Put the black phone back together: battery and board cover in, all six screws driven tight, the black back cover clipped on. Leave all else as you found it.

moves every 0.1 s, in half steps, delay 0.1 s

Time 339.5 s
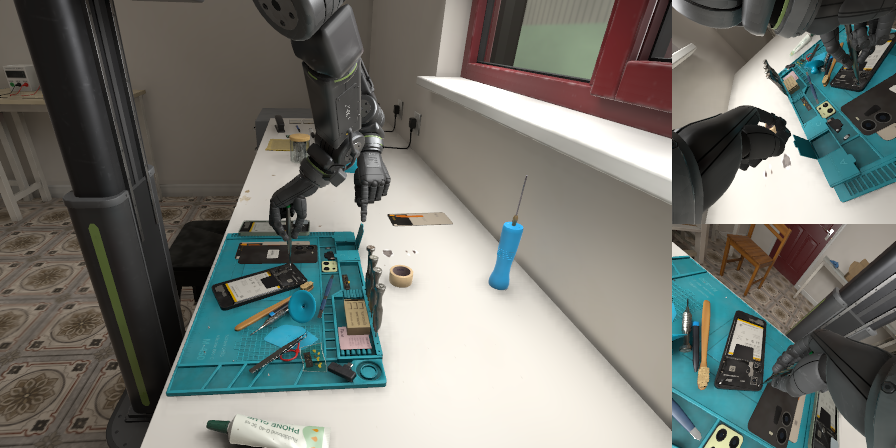C527 R479586412502600495400502494003t512532604i520547606m505548605r492534552l482534547e489486372 L515582437494600500481499598000t528435579i524411604m505467554r492468549l482469546e485488505

hold
hold
R498502500
hold
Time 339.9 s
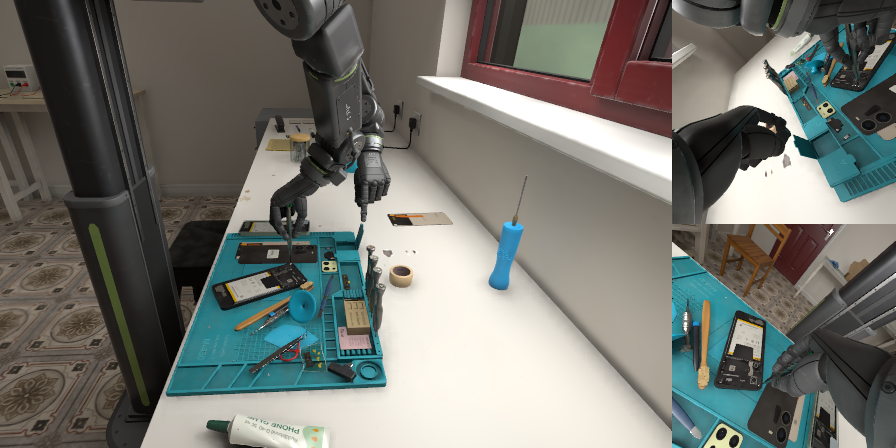C527 R479585412502600495400502494003t512532604i520547606m505548605r492534552l482534547e489486373 L515582437494600500481499598000t528435579i524411604m505467554r492468549l482469546e485488505

R498504500
R498502502
hold
hold
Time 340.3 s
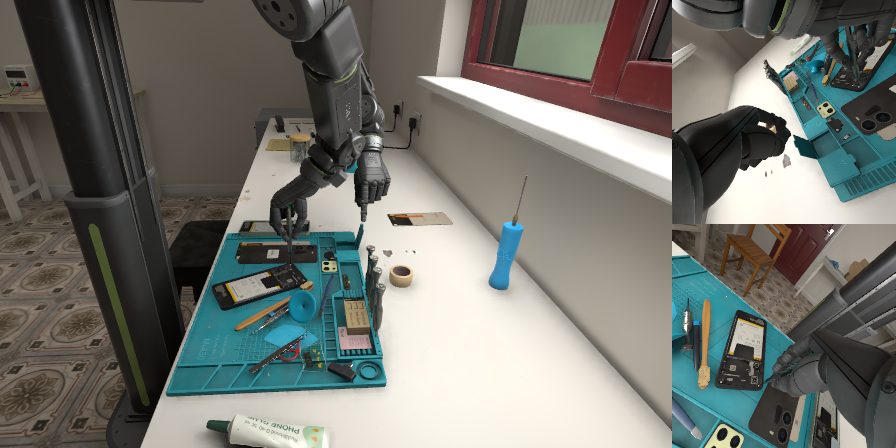C527 R479586412502600495400502494003t512532604i520547606m505548605r492534552l482534547e489486373 L515582437494600500481499598000t528435579i524411604m505467554r492468549l482469546e485488505

hold
hold
hold
hold
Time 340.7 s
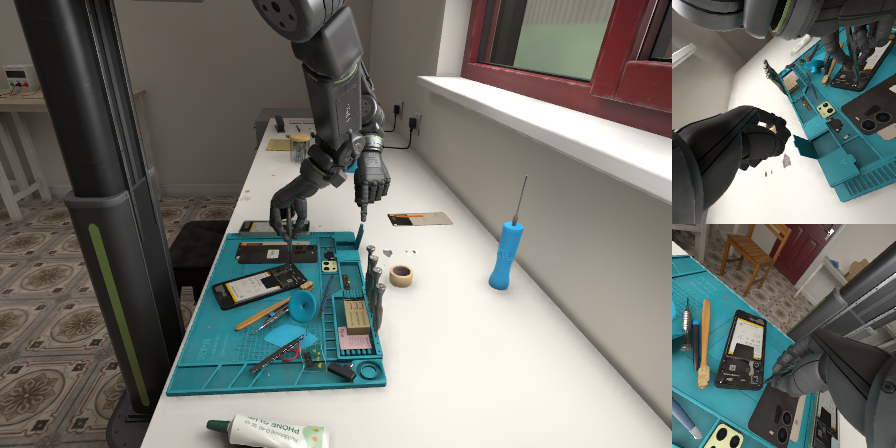C527 R479586412502600495400502494003t512532604i520547606m505548605r492534552l482534547e489486373 L515582437494600500481499598000t528435579i524411604m505467554r492468549l482469546e485488505

hold
R498500500
hold
R498502500
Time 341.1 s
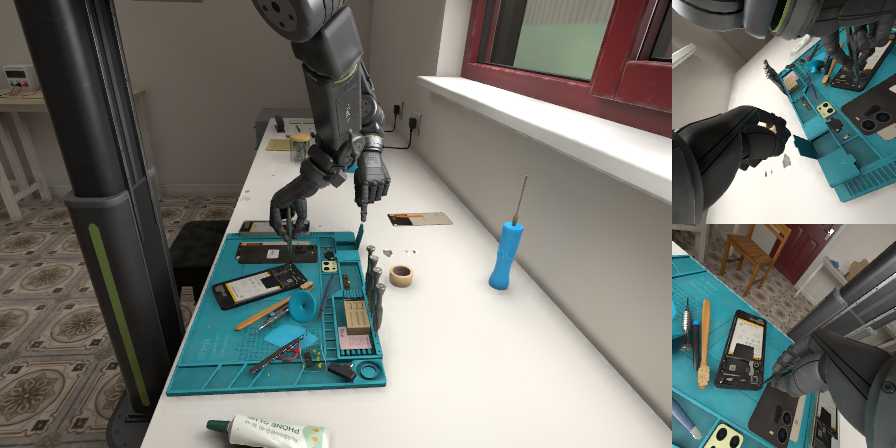C527 R479586412502600495400502494003t512532604i520547606m505548605r492534552l482534547e489486373 L515582437494600500481499598000t528435579i524411604m505467554r492468549l482469546e485488505

hold
hold
Rt500504499
hold
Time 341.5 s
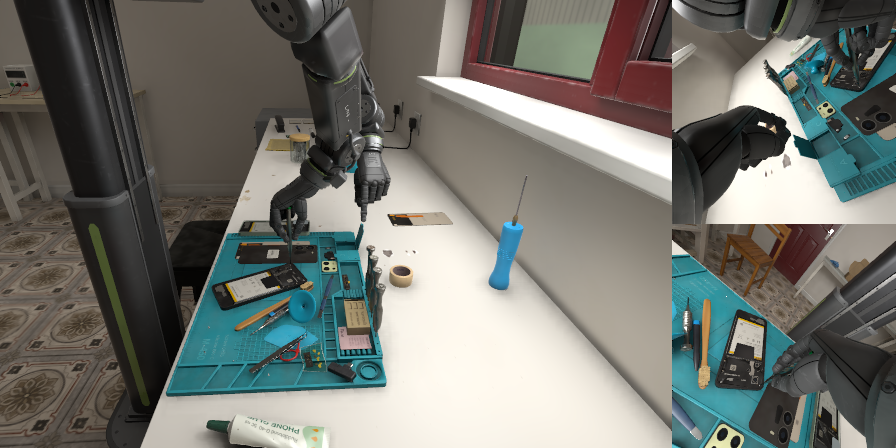C527 R479586412502600495400502494003t512532604i520547606m505548605r492534552l482534547e489486373 L515582437494600500481499598000t528435579i524411604m505467554r492468549l482469546e485488505

hold
hold
hold
hold
R498502502500504500500
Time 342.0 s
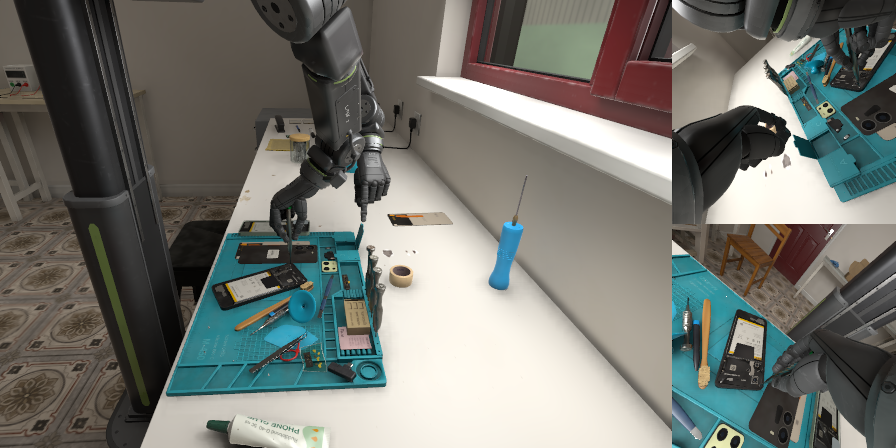C527 R479586412502600495400502494003t512532605i520547606m505548605r492534552l482534547e489486373 L515582437494600500481499598000t528435579i524411604m505467554r492468549l482469546e485488505

R498502502500520500500
R498502500500538500500
R496500497500552500500e486500463
R496500497500560500500
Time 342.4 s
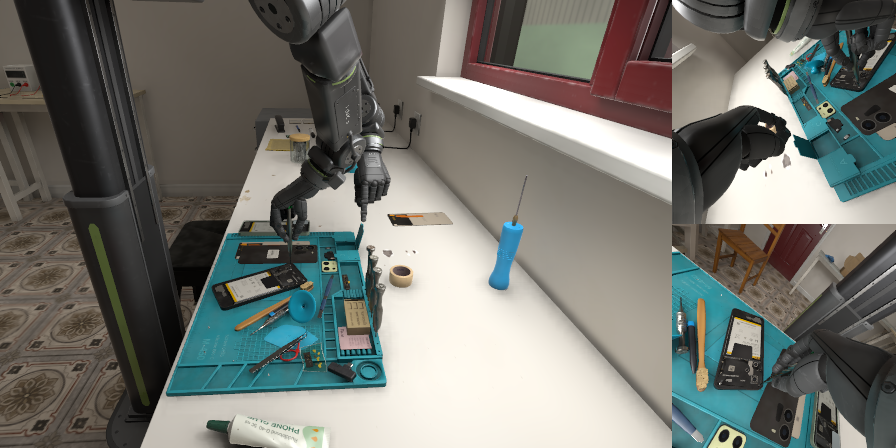C527 R479587412502600495400502506003t512532605i520547606m505548605r492534552l482534547e487487370 L515582437494600500481499598000t528435579i524411604m505467554r492468549l482469546e485488505

R498500498500562500500
R498500500500564500500
R498500500500564500500
R496500499500564500500e474498457
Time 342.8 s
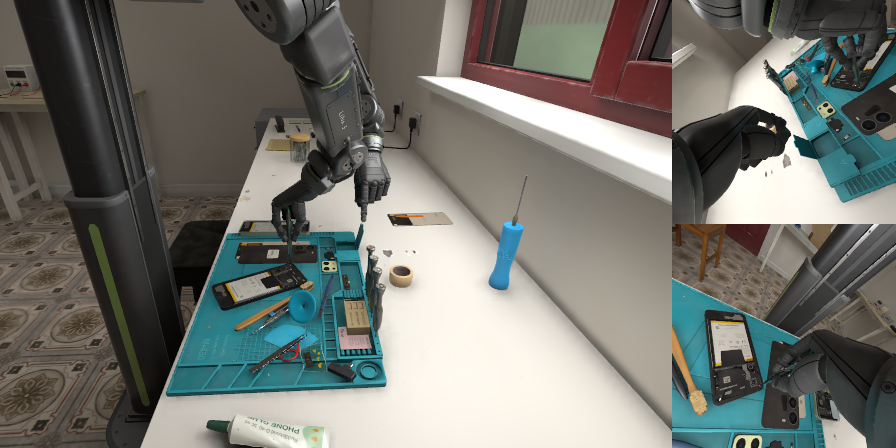C527 R479587411500600494408502539003t512532605i520547606m505548605r492534552l482534547e483487363 L515582437495600500481499598000t528435579i524411604m505467554r492468549l482469546e485488505

R498500500500564500500
R498500500500564498500
R498500500502564500500
R498500500502564498500e474496461
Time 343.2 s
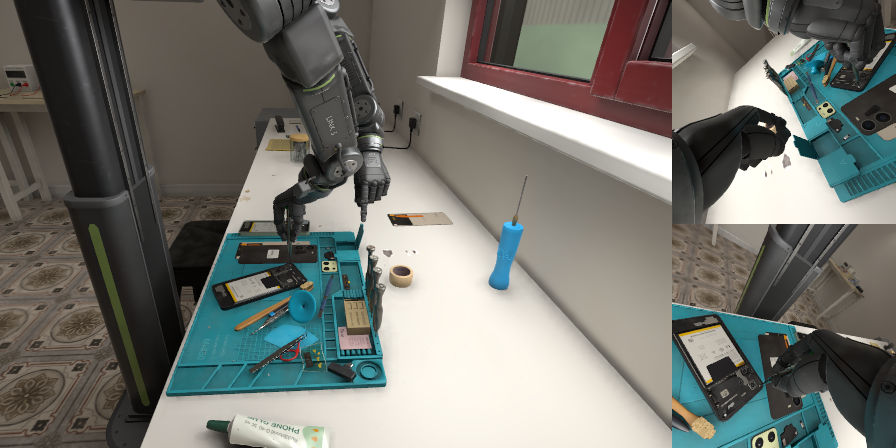C527 R478587411498600494427502568003t512532605i520546606m505548605r492534552l482534547e479486356 L515582437494600500481499598000t528435579i524411604m505467554r492468549l482469546e485488505

R498500500500562500500
R496500499500562500500
R496500499500562500500
R496500499500564500500
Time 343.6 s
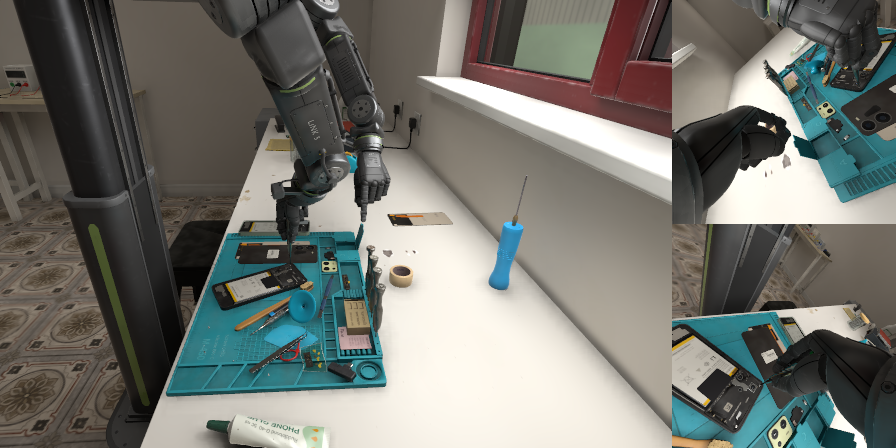C527 R478587411496600496455502589003t512532605i520546606m505548605r492534552l482534547e475485350 L515582437494600500481499598000t528435579i524411604m505467554r492468549l482469546e485488505

R496500499500564500500
R498500502500562500500e498486486
R495500503500562498500
R497500506502562498500e557462533 L498498502
